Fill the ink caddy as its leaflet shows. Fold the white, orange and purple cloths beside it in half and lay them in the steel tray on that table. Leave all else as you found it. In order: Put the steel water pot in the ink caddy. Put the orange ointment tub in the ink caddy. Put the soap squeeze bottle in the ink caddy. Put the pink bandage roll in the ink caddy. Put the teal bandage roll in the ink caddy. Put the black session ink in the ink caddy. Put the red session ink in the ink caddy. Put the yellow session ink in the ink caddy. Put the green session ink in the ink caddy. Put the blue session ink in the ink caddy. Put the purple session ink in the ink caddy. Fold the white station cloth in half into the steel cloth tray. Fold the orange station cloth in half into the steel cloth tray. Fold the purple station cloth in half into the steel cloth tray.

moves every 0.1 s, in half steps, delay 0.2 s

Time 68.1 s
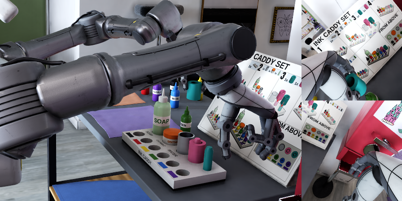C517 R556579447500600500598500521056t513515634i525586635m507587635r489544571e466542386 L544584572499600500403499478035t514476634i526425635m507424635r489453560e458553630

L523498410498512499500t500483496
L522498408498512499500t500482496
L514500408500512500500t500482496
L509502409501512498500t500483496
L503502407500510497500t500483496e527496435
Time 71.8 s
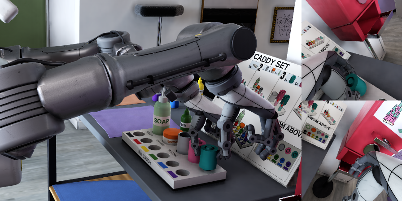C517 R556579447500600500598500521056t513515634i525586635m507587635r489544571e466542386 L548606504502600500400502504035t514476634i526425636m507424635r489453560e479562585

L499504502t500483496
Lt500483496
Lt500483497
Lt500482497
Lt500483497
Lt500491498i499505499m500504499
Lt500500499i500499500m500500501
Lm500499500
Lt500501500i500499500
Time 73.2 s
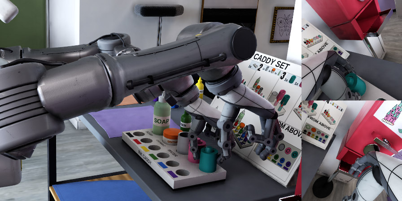C517 R556579447500600500598500521056t513515634i525586635m507587635r489544571e466542386 L548608504502600499400502504041t514479634i526423636m507422635r489453560e479563585

Lt500501500r500501506
Lr500501505
Lr500502505
hold
hold
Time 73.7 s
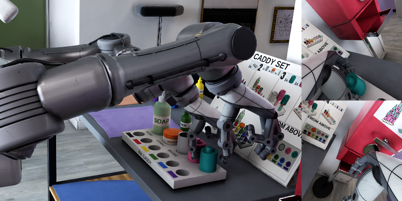C517 R556579447500600500598500521056t513515634i525586635m507587635r489544571e466542386 L548608504502600499400502504053t513484634i526415636m507415635r489455569e479563585

L496488502r500500501
L496478502
L497464500
L497452500
L498436506
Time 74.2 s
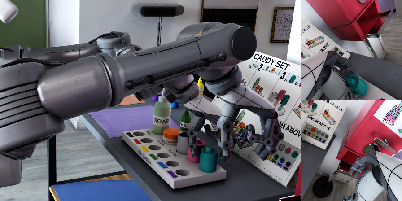C517 R556579447500600500598500521056t513515634i525586635m507587635r489544571e466542386 L548604504502600499400502504053t513484634i526415636m507415635r489456571e479561585

L500430517e491458498
L505438544
L509452572
L514468591
L515478596
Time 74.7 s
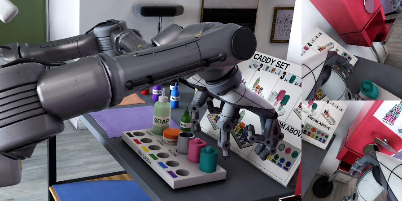C517 R556579447500600500598500521056t513515634i525586635m507587635r489544571e466542386 L549591510502600500400502504053t513484634i526415636m507415635r489456571e477554587

L513482595
L512480594
L509482597e478498559
L504484598
L495488599
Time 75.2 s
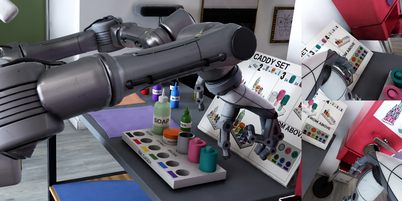C517 R556579447500600500598500521056t513515634i525586635m507587635r489544571e466542386 L553585534502600499400502504053t513484634i526415636m507415635r489456571e473554604

L486490598
L478492596
L472494594
L467496593e454504568
L464498591
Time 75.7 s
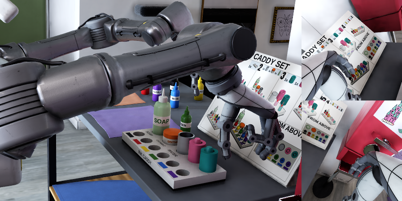C517 R556579447500600500598500521056t513515634i525586635m507587635r489544571e465542386 L551583559502600499400502504053t513484634i526415636m507415635r489456571e464555622

L463498592
L466500595
L470500596502500501500
L473502595503498502500
L478502596503498502500e451504541
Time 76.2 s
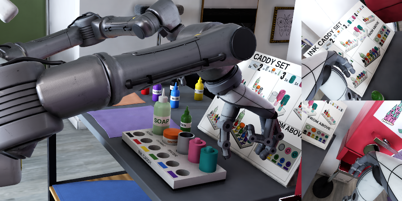C517 R556579447500600500598500521056t513515634i525586635m507587635r489544571e465542386 L542583583503600499400503504053t513484634i526415636m507415635r489456571e451557639

L482502597504498501500
L486504598504498501500
L489506597504496501500
L492504597507496500500
L494506598507496500500
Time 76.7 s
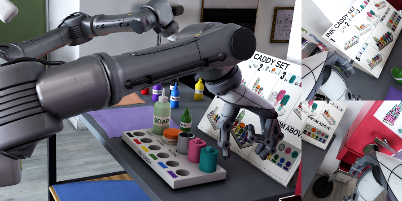C517 R556579447500600500598500521056t513515634i525586635m507587635r489544571e465542386 L538584608501600503400501503053t513484634i526415636m507415635r489456571e438559650

L495506596507498500500
L495506596507496500500e474502515
L495506596507496500500
L495506596507496500500
L495508596507498500500
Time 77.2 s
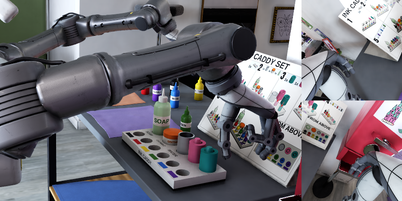C517 R556579447500600500598500521056t513515634i525586635m507587635r489544571e465542386 L537586634501600508400501500053t513484634i526415636m507415635r489456571e430561656

L495506596508498499500
L494506598508496499500
L494508598507496500500
L492516594506496499500
L488526586506498499500e492514507
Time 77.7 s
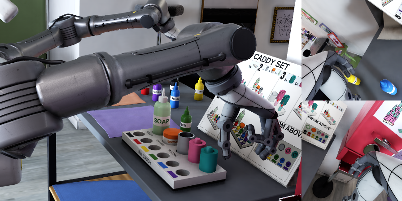C517 R556579447500600500598500521056t513515634i525586635m507587635r489544571e465542386 L536588660500599515400500497053t513484634i526415636m507415635r489456571e426563658

L484544568e487518510
L482558547e483526512
L486564525
L493560510
L496548502
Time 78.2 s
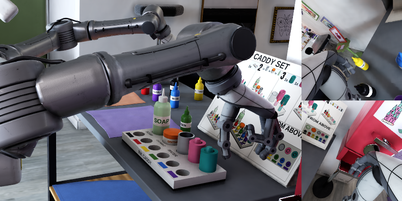C517 R556579447500600500598500521056t513515634i525586635m507587635r489544571e465542386 L533599677499599517400500496053t513484634i526415636m507415635r489456571e423567660

L496538499
L497526498
L497516500
L497508500
hold
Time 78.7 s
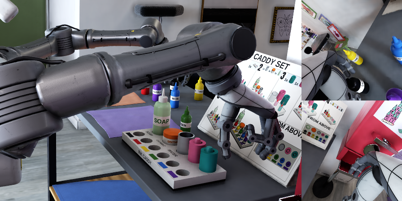C517 R556579447500600500598500521056t513515634i525586635m507587635r489544571e465542386 L532610678500598517400500496053t513484634i526415636m507415635r489456571e420573662

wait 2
Lt501497500i500504500m500504500
Lt501495501i500505500m500505500
Li500506500m500505500
Lt501496500i500506500m500505500
Lt501495500i500506500m500505500
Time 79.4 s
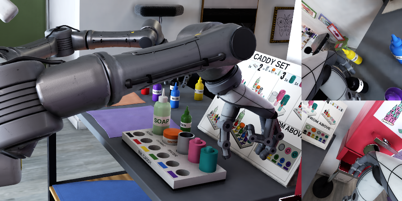C517 R556579447500600500598500521056t513515634i525586635m507587635r489544571e465542386 L532611678500598517400500496047t513481634i526418636m507418635r489456571e420574662

Lt501495500i500506500m500505500
Lt501496500i500506500m500505500
Lt501495500i500506500m500505500
Lt501495500i500506500m500505500
Lt500500499i500501500m500502500
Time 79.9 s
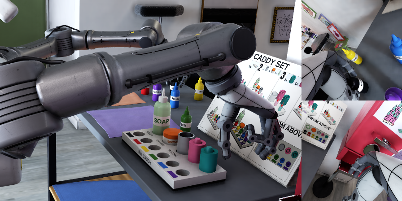C517 R556579447500600500598500521056t513515634i525586635m507587635r489544571e465542386 L532611678500598517400500496031t515474634i526427636m507426635r489456571e420574662

Lt501493498i499504498m500503498r500500499
Lt501486497i498507498m500505498r500500497
Lt502481495i498509497m500507497
Lt501482496r500500497
Lt501483495i499510497m499508497r500500497
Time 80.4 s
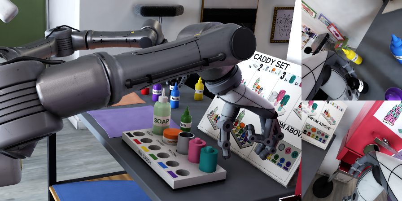C517 R556579447500600500598500521056t513515634i525586635m507587635r489544571e465542386 L532611678499598517400500496026t515472634i526430636m507429635r489456569e420574662

Lt501483495r500500497
Lt501483495r500500497
Lt501483496r500499497
Lt501483496r500499497
L499492502t501483496r500499497
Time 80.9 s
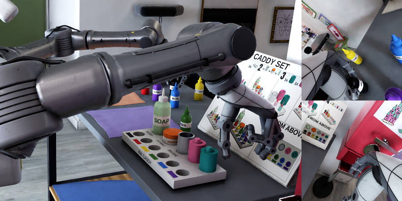C517 R556579447500600500598500521056t513515634i525586635m507587635r489544571e465542386 L532611678500598517400500496026t515471634i526430635m506429635r489456565e420574662

L500484500t501483495r500499498
L498472499t501483495
L496460499t501483495r500498499
L497446500t501483495
L497432500t501483495
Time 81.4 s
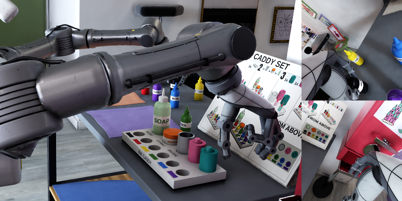C517 R556579447500600500598500521056t513515634i525586635m507587635r489544571e465542386 L533608678500598517400500496026t515471634i526430635m506429635r489455561e421573662

L496420495t501483496e514458488
L491412488500502500500t500483496
L480420470500508500500t500483496
L467444445500516500500t500483495
L457468427500522500500t500483495
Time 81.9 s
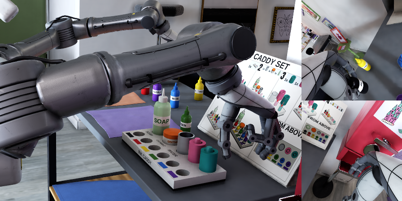C517 R556579447500600500598500521056t513515634i525586635m507587635r489544571e465542386 L532588676500598517400500497026t515471634i526430635m506429635r489453560e422562660

L453486419500524500500t500483495
L451496418499524502500t500483495
L451502415499524502500t500483495e463494509
L451502415497524500500t500483495
L449500414497524500500t500483495
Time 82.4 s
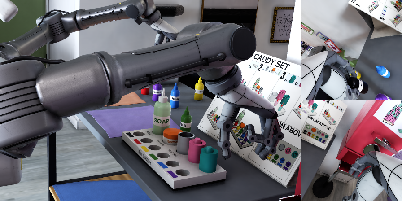C517 R556579447500600500598500521056t513515634i525586635m507587635r489544571e465542386 L522582659503598518401501515026t515471634i526430635m506429635r489453560e413561663

L452500414498526503500t500483496
L454500415499526502500t500483496
L456502412497526500500t500483495
L458504413497526500500t500483495
L462506411498528503500t500483495
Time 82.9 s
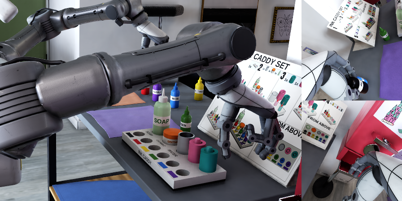C517 R556579447500600500598500521056t513515634i525586635m507587635r489544571e466542386 L511582637507598517407500536026t515471634i526430635m506429635r489453560e405559665

L465508411498530503500t500483495e507496498
L469510409497530500500t500483495
L472510408497530500500t499483495
L474510408497530500500t499483496
L476512406497530500500t499483496
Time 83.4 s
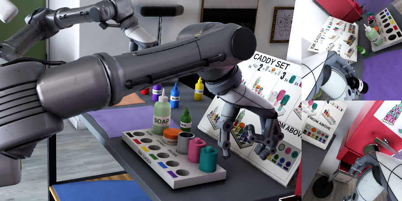C517 R556579447500600500598500521056t513515634i525586635m507587635r489544571e466542386 L502584614510598515418500557026t515471634i526430635m506429635r489453560e404559664

L477512408497530500500t499483495m500508497
L477510408497530500500t499483495
L476512406496532502500t499483495
L476512406497532500500t499483495e550502483
L483514410497528500500t499483495
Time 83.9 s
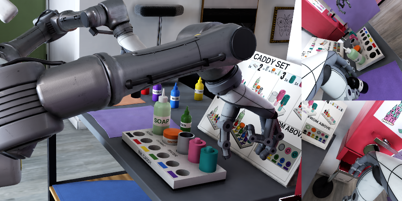C517 R556579447500600500598500521056t513515634i525586635m507587635r489544571e466542386 L496588587514599510438501579026t515471634i526430635m507429635r489453560e416560662

L495518411497524500500t499483495
L510522417497518500500t499483496
L525524426t499483496
L531524439t499483495
L530520450498502499500t499483495
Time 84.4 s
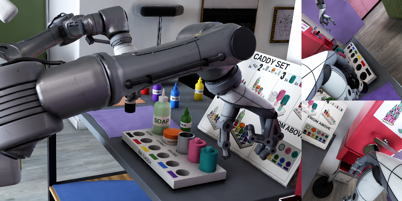C517 R556579447500600500598500521056t513515634i525586635m507587635r489544571e466542386 L495592566515599506455501590026t515471634i526430635m507429635r489453560e429561656

L522522464t499483495
L513526480t499483495
L504526491t499483495
L500518500t499483496
L497510500t499483496
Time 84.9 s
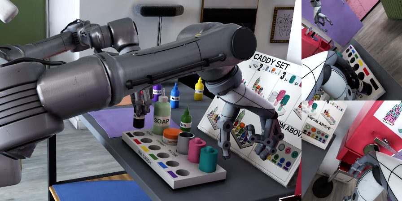C517 R556579447500600500598500521056t513515634i525586635m507587635r489544571e466542386 L502599554515599505457501590026t515471634i526430635m507429635r489453560e442565649

L497504500t499483496
Lt499483495
Lt498483495
Lt498483495
L498498503t498483495
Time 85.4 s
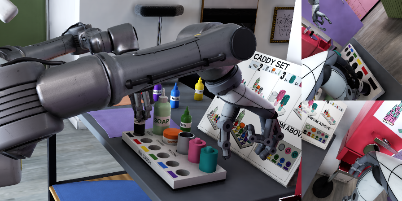C517 R556579447500600500598500521056t513515634i525586635m507587635r489544571e466542386 L502602554515599505457502590026t515471634i526430635m507429635r489453560e442568649

L498502506t498483495
L499506504t498483495
L498512503t498483495
L497518500t498483496
L497520500t498483496
L497518500t498483495
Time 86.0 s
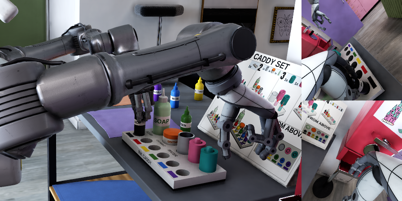C517 R556579447500600500598500521056t513515634i525586635m507587635r489544571e466542386 L502603554515599505457502590026t515471634i526430635m507429635r489453560e442569650

L497514500t498483495
L497510500t498483495
L497508500t498483495
Lt498483495
Lt498483496
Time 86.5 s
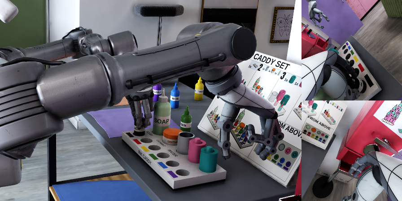C517 R556579447500600500598500521056t513515634i525586635m507587635r489544571e466542386 L502608554515599505457502590026t515472634i526431635m507429635r489453560e442572650

Lt498483496
Lt498483496m500507498
Lt498483495
L496500502t499491498i499505499m500504499
Lt500501500i500501500m500500499
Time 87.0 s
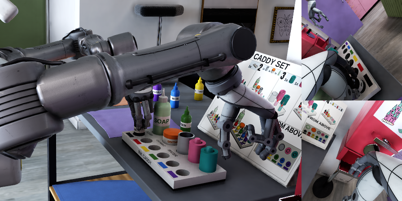C517 R556579447500600500598500521056t513515634i525586635m507587635r489544571e466542386 L502608554515599505457502590026t515472634i526431635m507429635r489453560e442572650

Li500499500
Lm500499500
Lt500500499i500499500
Lt500501500i500499500m500499500
Lt499505500i500495500m500495500
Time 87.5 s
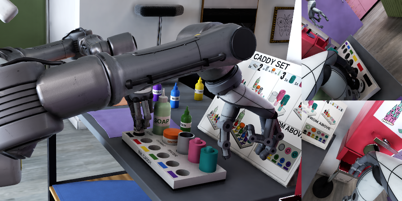C517 R556579447500600500598500521056t513515634i525586635m507587635r489544571e466542386 L502609554515599505457502590029t515474634i526429636m507428635r489453560e442572650

Lt499506500i500492500m500493500r500502505
Lt499503500i499493500
Lr500501506
Lr500501506
hold
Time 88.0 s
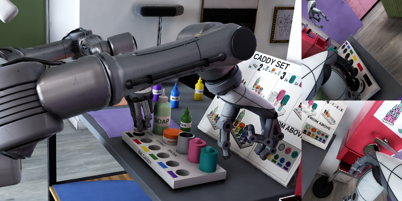C517 R556579447500600500598500521056t513515634i525586635m507587635r489544571e466542386 L502609554515599505457502590042t514479634i526421636m507421635r489455565e442572650

Lr500501503
hold
hold
L497488500
L497478500
L497464500
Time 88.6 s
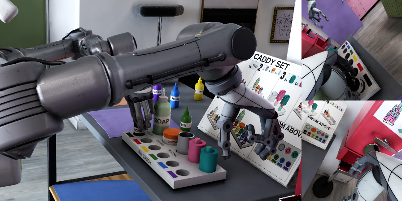C517 R556579447500600500598500521056t513515634i525586635m507587635r489544571e466542386 L502609554515599505457502590042t514479634i525420636m507420635r489456571e442572650

L499452502e499464494
L496438505500498500500e492452497
L494430515500496500500e488456499
L483438542500488503500e465464516
L475454569499480504500e440474533
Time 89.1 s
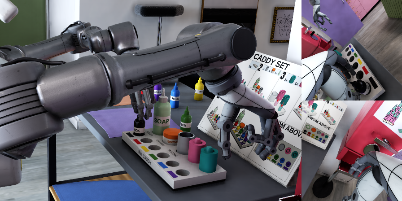C517 R556579447500600500598500521056t513515634i525586635m507587635r489544571e466542386 L502599555515599505457502590042t514479634i525420636m507420635r489456571e441565650

L469470587498474506500e425482539
L468476591498472506500e420488540
L474482594499472504500e419494537
L480486596499474504500e421496531
L488492596498476503500e426498525
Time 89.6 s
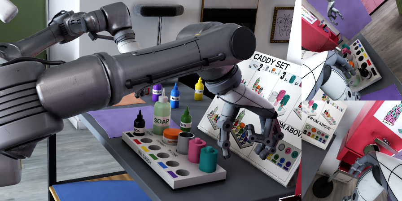C517 R556579447500600500598500521056t513515634i525586635m507587635r489544571e466542386 L496588572511599506441501581042t514479634i525420636m507420635r489456571e425558657

L496494598498478503500
L502498600498478503500
L508500599499478502500
L508504599499478502500
L509504597499480502500
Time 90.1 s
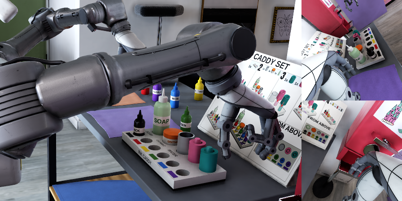C517 R556579447500600500598500521056t513515634i525586635m507587635r489544571e466542386 L494586597507600505425501567042t514479634i525420636m507420635r489456571e406558664

L509502597499480502500
L511502598499480502500
L511502598499480502500
L509504597499480502500e480502503
L509504597499480502500e486502502
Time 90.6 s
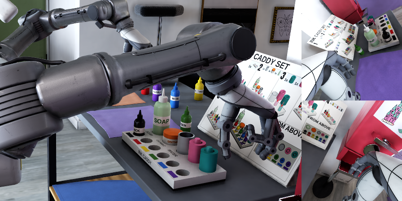C517 R556579447500600500598500521056t513515634i525586635m507587635r489544571e466542386 L497587622504600504414501552042t514479634i525420636m507420635r489456571e396561666

L509502597499480502500e492502501
L511502598500480500500e497502500
L511502598500478500500
L511502598500478500500
L509502597499480502500
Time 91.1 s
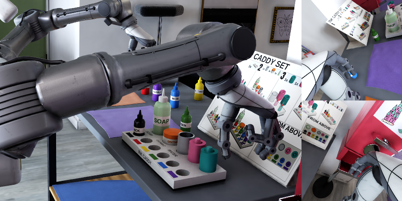C517 R556579447500600500598500521056t513515634i525586635m507587635r489544571e466542386 L500588650502600502406501534042t514479634i525420636m507420635r489456571e392562667

L510502590499482502500
L509504582499482502500
L507508568500484500500
L506514555500488500500
L503522532
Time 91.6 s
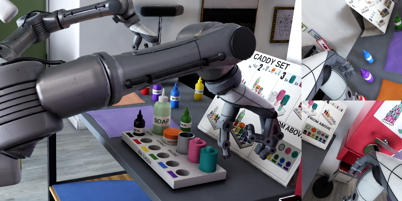C517 R556579447500600500598500521056t513515634i525586635m507587635r489544571e466542386 L503589672500600500402500519042t514479634i525420636m507420635r489456571e395563667

L500528513501498498500
L499524502
L498516499
L498508499
L498502499
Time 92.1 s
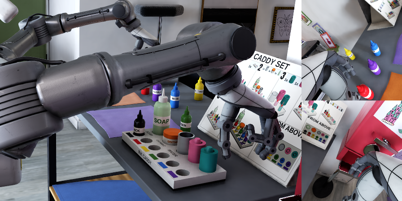C517 R556579447500600500598500521056t513515634i525586635m507587635r489544571e466542386 L504595680500600499401500513042t514479634i525420636m507420635r489456571e396566667

hold
hold
hold
L498506499
L497514500
L496526502
